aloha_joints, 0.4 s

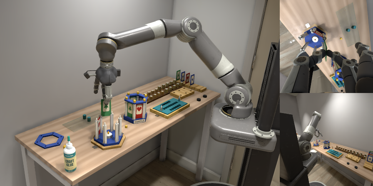R joints 8 41 49 75 -65 94 68, 662 203 201, 6 -9 -99, 58 -81 11, 0, tips 0 -12 175, 30 95 177, 0 8 178, -30 95 176. Torso joints 646. Base. Camera 173 1352 788, 25 -88 -40, -96 -29 4
[0.147, 0.713, 0.863, 1.309, -1.134, 1.634, 1.184, 0.00, 0.000, -0.012, 0.175, 0.030, 0.095, 0.177, 0.000, 0.008, 0.178, -0.030, 0.095, 0.176, 0.646, 0.000, 0.000, 0.000]

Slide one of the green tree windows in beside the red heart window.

[0.164, 0.775, 0.871, 1.389, -1.151, 1.511, 1.291, 0.00, 0.000, -0.004, 0.172, 0.030, 0.094, 0.177, 0.000, -0.004, 0.173, -0.030, 0.095, 0.176, 0.647, 0.000, 0.000, 0.000]
